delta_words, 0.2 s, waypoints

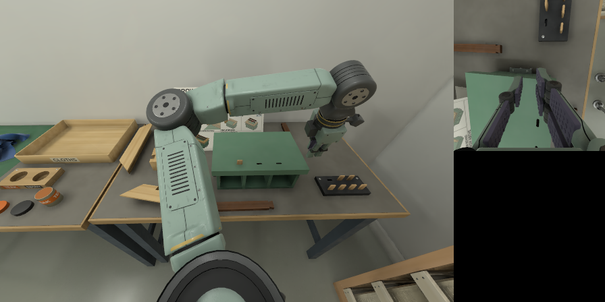R 285 353 381, 18 95 26, 5 26 -96, 20. Base. Camera 1350, 0 69 73, 100 0 0

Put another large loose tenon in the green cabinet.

R right 53 down 17 away 3 tipnear 2 tipright 1 B500500500
